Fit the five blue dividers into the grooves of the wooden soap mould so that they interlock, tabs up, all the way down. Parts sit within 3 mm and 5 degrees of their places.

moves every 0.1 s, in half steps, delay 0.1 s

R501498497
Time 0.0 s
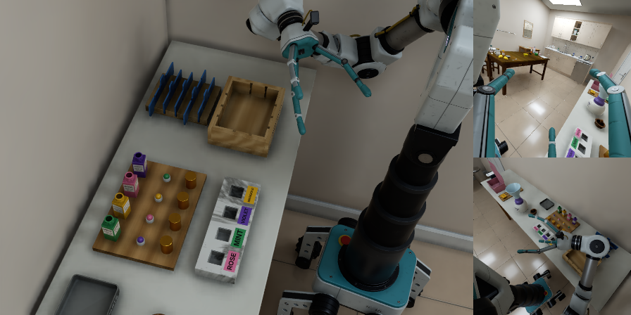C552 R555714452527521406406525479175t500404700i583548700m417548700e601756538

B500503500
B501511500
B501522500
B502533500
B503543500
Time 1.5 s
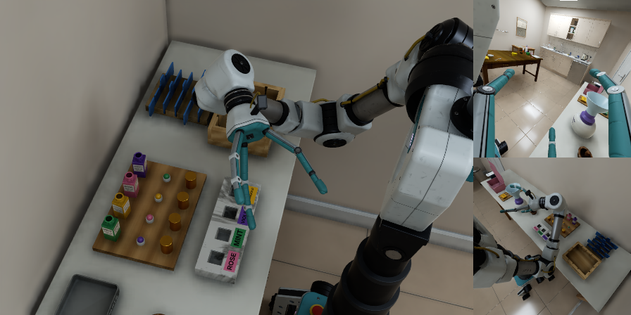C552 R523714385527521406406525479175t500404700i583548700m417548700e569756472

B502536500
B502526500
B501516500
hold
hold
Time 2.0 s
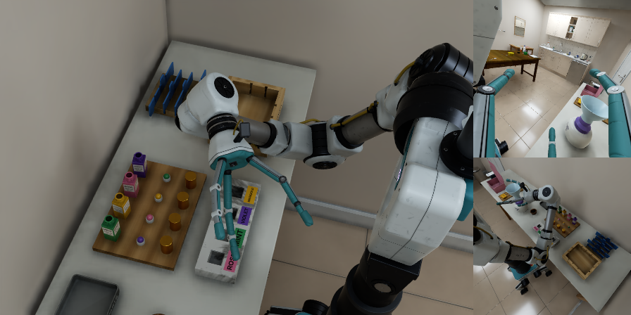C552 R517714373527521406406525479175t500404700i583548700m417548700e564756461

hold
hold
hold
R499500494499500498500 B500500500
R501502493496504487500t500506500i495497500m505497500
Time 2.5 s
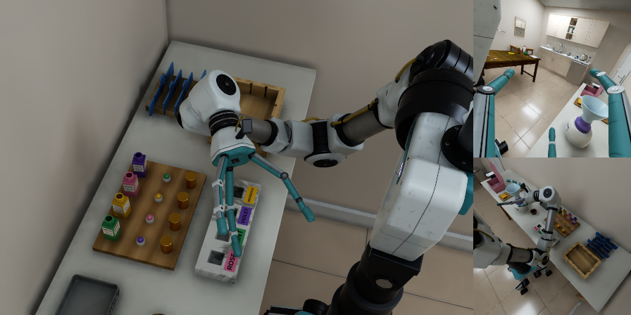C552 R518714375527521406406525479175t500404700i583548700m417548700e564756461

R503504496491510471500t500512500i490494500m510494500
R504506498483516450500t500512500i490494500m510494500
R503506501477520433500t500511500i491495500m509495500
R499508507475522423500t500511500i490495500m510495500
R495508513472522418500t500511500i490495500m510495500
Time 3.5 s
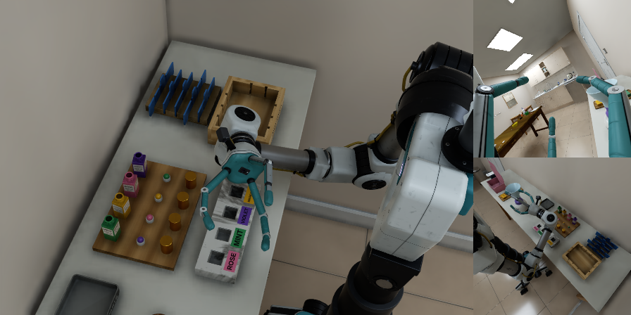C552 R513714381500475403456587477113t500438700i555532700m445532700e594766453

R475512550464514420500t500511500i490494500m510494500
R471512556464514420500t500511500i490494500m510494500
R468512564462512421500t500512500i490494500m510494500
R466514569460512421500t500512500i490494500m510494500
R465516574457512423500t500512500i489494500m511494500
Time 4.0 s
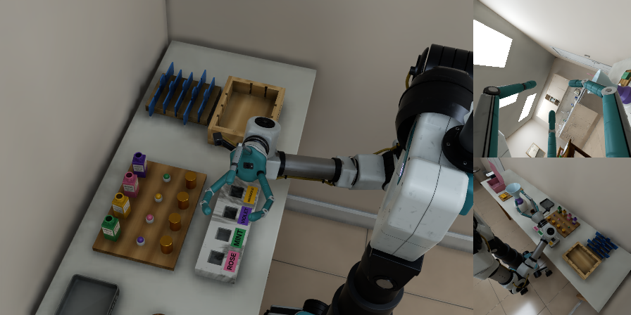C552 R504716395467459415513587453073t500459700i538521700m462521700e615766449

R463516580456512426500t500512500i489494500m511494500
R460516583455512428500t500513500i489494500m511494500
R457516587453512429500t500513500i489494500m511494500
R456516590452512432500t500513500i489494500m511494500
R457516591450512433500t500506500i490494500m510494500
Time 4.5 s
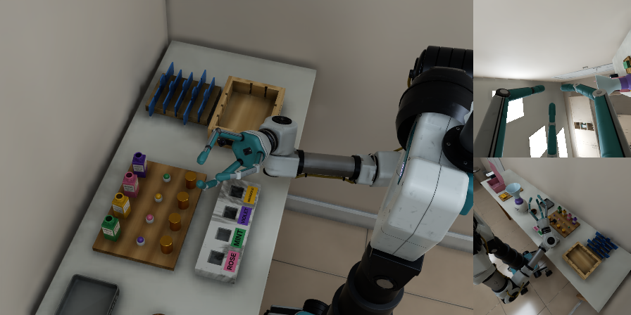C552 R495719413441458431544555429037t500477700i523513700m477513700e624764450

R455514592451512435500t500505500i495497500m505497500
R455512592450512437500t500503499i497498499m503498499
R454512590449514440500t500508498i493496497m507496497
R455512588448514443500t500501500i499499500m501499500
R455512586449516444500t500498501
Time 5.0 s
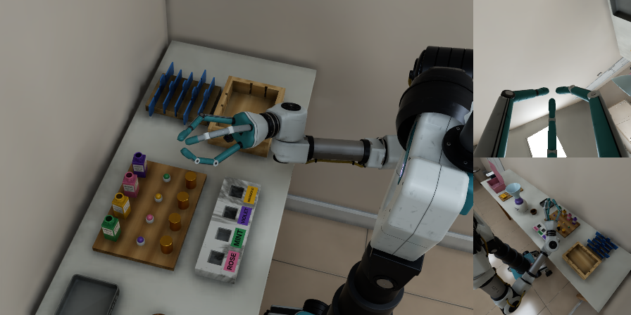C552 R482724436417472453550497414013t500488699i511506698m489506698e630759464

R455512586450516446500t500496501
R454510584450518446500
R455512581450518446500
R454512580452520445500
R457514576454524445500
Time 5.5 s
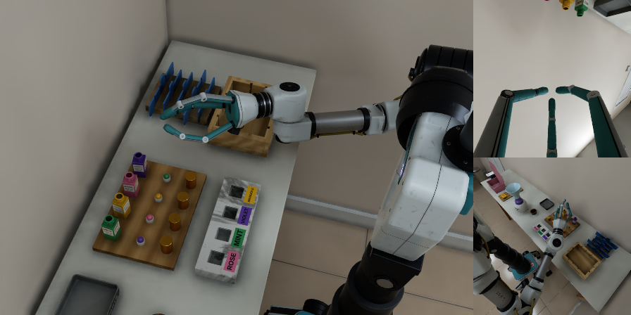C552 R471728456405493470529449419019t500484700i514508700m486508700e628746489

R461516576455526444500
R466520574458528445500
R474522572463530447500
R482522569469530448500
R490522567473530453500
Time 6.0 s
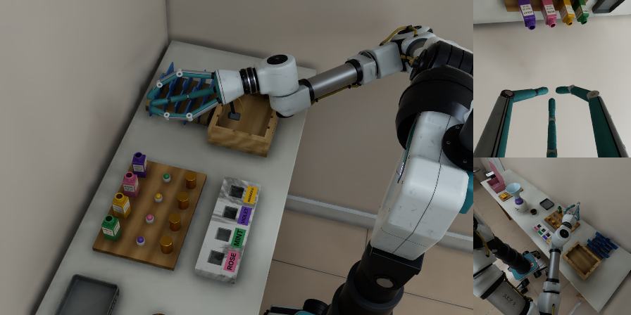C552 R464735473404525486489423437019t500484700i514508700m486508700e617720514

R497524568478532453500
R502526570480534454500
R508528574482536453500
R515530577484540452500
R521532581486542451500
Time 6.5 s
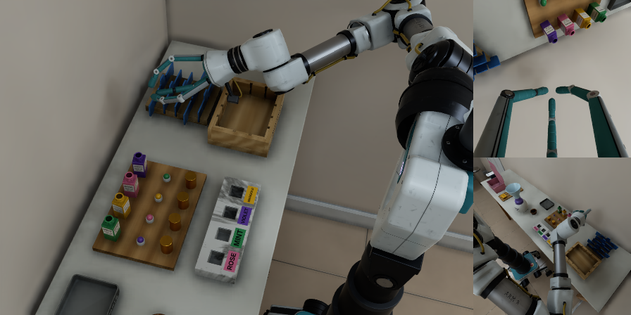C552 R465743490416554503450425457019t500484700i514508700m486508700e610708521

R526532583488544451500
R530534586490544452500
R532536586492544451500
R533540584493544452500
R532542580495546452500
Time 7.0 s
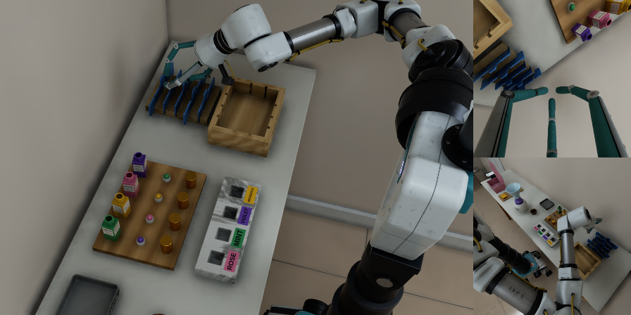C552 R471752508441578519420444481019t500484700i514508700m486508700e602705522

R531544574496544451500
R527546567496544449500
R524550559498542450500
R520552552498540450500
R515552546501536451500
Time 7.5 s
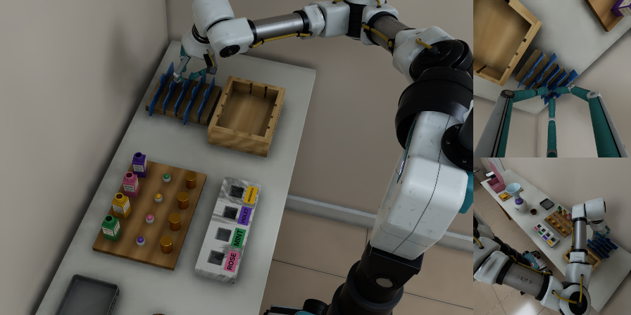C552 R480764524480594529404476511019t500484700i514508700m486508700e585708520

R511548537503532454500
R506542522505522469500
R504532509
R503518501502504495500
hold
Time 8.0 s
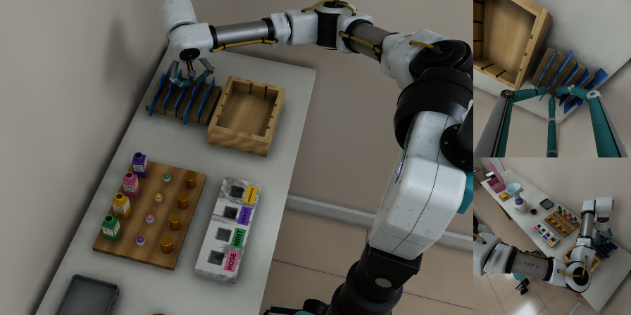C552 R483774531509595531404500528019t500484700i514508700m486508700e568711513

hold
hold
hold
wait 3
R503494496
hold
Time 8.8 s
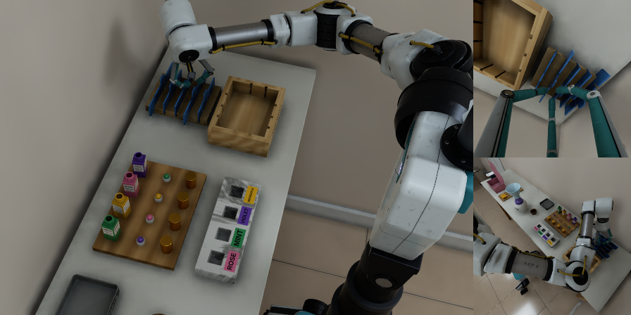C552 R483774531509595531404500528019t500484700i514508700m486508700e568711513

R502494495
hold
hold
R503516496
R504536494
R504546494e505512496
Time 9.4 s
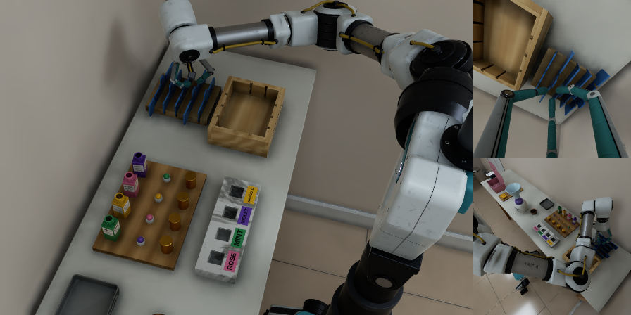C552 R484775531509595531404500528019t500484700i514508700m486508700e569712513

R502540495
R503534496
R503528496
R502518499
hold
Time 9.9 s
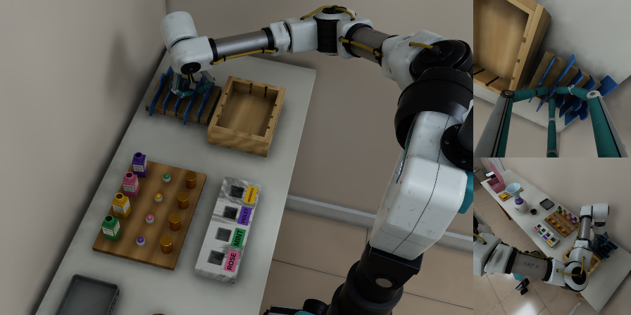C552 R484783530510595531404500528019t500484700i514508700m486508700e569714512

R501500497
hold
hold
hold
Rt500505500i495498500m505498500
hold
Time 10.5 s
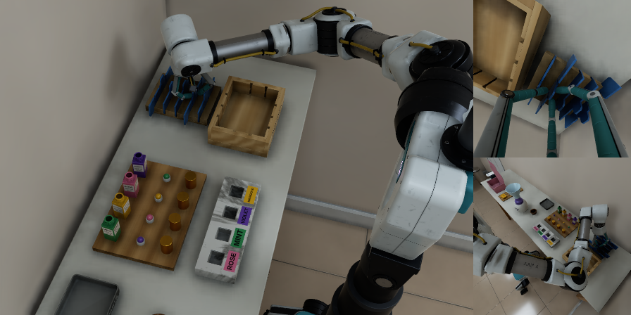C552 R484785530509595531404500528018t500485700i513507700m487507700e569714512

Rt500505500i495498500m505498500
Rt500505500i495497500m505497500
Rt500505500i496497500m504497500
Rt500501500i495497500m505497500
Ri495496499m500500499
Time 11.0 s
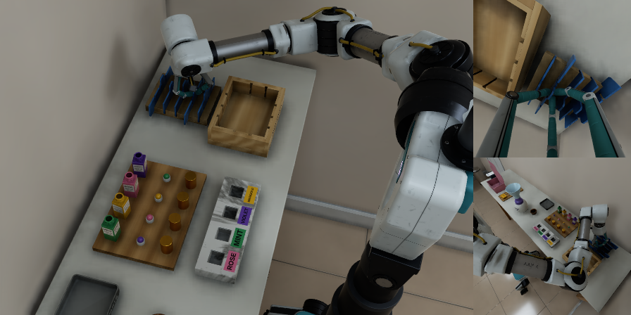C552 R484785530509595531404500528004t500490700i507505700m493505700e569714512

Rt500508497i492494496m508494496
Rt500517494i485490492m516490492
Rt500522491i477486487m524486488
R501488497
R501472497i478485488
